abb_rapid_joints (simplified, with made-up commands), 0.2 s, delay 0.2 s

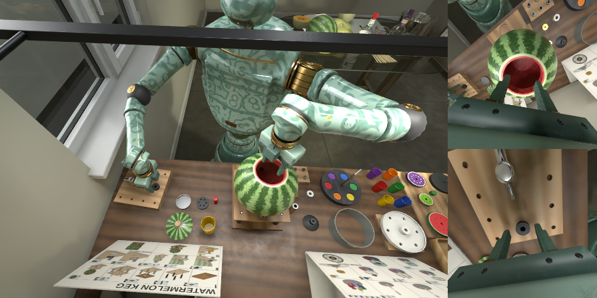R joints 71 24 -77 69 -144 101 82, 553 -164 70, 0 -1 -100, -94 -34 0, 50. L joints 120 59 -94 119 151 -122 83, 390 261 359, 1 1 -100, 35 94 1, 50. Torso joints 360. Base. Camera 726 272 877, -50 -27 -83, -49 87 1
T_ROB_R: MoveAbsJ [70.8,23.7,-77.2,68.8,-143.7,101.3,82.5], v10, fine, tool0;
T_ROB_R: g_MoveTo 50.1;
T_ROB_L: MoveAbsJ [120.2,59.2,-93.9,119.3,150.5,-122.1,82.9], v10, fine, tool0;
T_ROB_L: g_MoveTo 50.0;
Set_torso [360.5];
Set_base [0.0,0.0,0.0];

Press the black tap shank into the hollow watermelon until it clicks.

T_ROB_R: MoveAbsJ [69.2,23.1,-77.1,67.4,-144.0,99.1,82.8], v40, fine, tool0;
